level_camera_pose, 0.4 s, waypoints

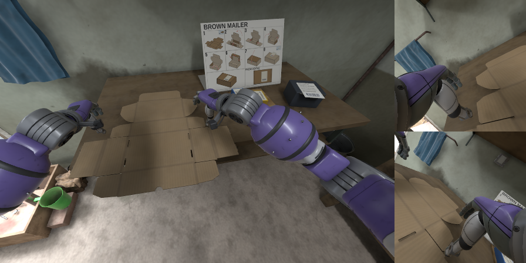R 19 368 438, -17 91 37, -48 -40 78, 83, tips 20 -5 124, 21 93 125, 4 93 125, -12 94 122. L -350 367 384, -7 92 39, 35 38 -86, 60, tips 18 -7 125, 21 -83 126, 4 -83 125, -12 -83 122. Base. Camera 1245, 0 74 67, 100 0 0
R505592359483591537452460578083t500500500i500500500m500500500r500500500 L413592346493592539535538414060t500500500i500500500m500500500r500500500 B500500500

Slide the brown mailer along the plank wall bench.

R503591348485591538429463560080t496504500i500501500m500502500r500501500 L411591349521590539538530413057t497496500
